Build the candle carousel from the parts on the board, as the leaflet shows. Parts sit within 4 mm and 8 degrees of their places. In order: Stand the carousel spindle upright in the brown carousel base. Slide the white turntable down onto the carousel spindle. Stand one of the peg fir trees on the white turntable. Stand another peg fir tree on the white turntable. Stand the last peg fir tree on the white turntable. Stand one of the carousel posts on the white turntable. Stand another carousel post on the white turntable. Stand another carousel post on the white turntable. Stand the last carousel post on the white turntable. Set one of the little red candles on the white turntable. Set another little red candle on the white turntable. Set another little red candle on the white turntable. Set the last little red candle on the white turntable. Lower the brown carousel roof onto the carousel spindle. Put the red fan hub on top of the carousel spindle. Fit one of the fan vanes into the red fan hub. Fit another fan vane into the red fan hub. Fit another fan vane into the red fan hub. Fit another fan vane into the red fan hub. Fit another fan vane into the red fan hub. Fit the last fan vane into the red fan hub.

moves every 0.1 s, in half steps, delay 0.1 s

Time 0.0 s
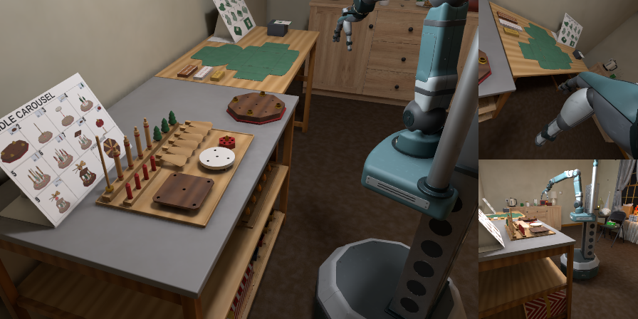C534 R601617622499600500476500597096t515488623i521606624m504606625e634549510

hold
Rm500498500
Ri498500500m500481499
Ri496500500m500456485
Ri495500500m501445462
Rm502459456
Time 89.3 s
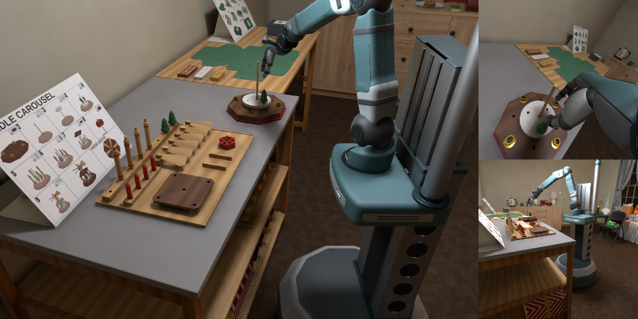C534 R524635602468595501492496600023t515520624i515574626m507543574e583551502

R495392487501494498500
R490394479501492496500
R486398471502486494500
R479406456504480491500
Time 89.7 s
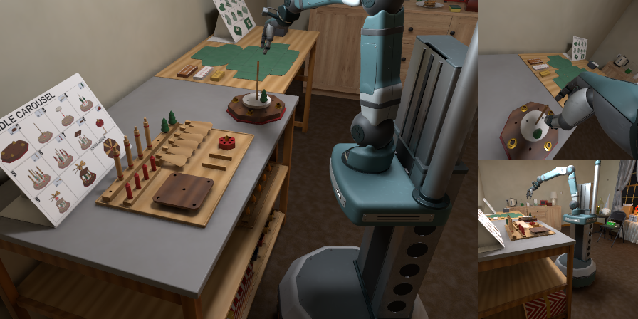C534 R523611598470595501487495599023t515521624i515574626m506543574e587549493

R472416442505474489500
R468438431508470489500
R465462427508468489500
R464484426508466486500
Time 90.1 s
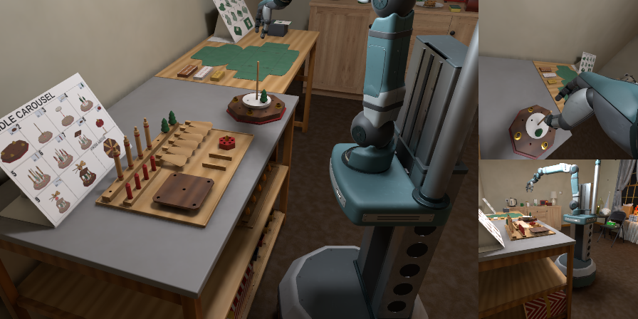C534 R518595585478598501467492594023t515521624i515574626m506543574e590549486

R461496429508466486500
R458500434508468489500
R455502439508466489500
R448502445510466490500
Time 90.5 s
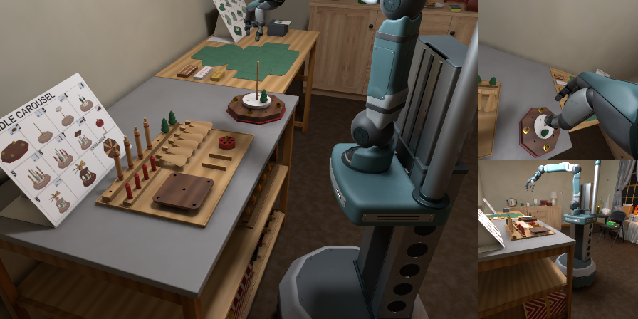C534 R511594571487599503444490582023t515521624i515574626m506543574e594548481

R443504448508466491500
R437504454508466491500
R431502459510466490500
R425502465511466491500
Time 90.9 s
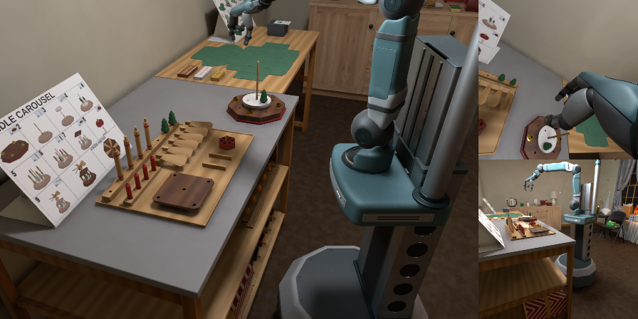C534 R499595561494599509424490564023t515521624i515574626m506543574e593548481

R418502467510466492500
R410504472510468492500
R401504477513468492500
R395504483513468492500
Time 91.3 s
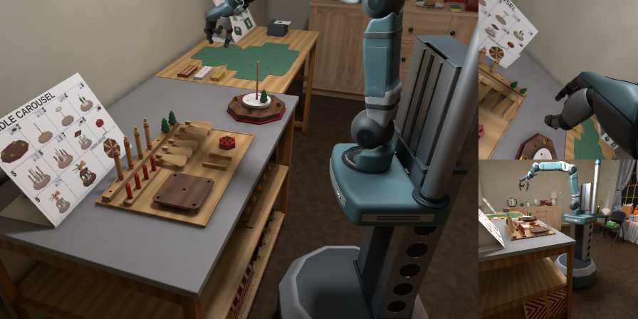C534 R481595556498599516410492542023t515521624i515574626m506543574e585549487

R392506488513468492500
R389516491513470495500
R393526493513472495500
R400542494512476496500
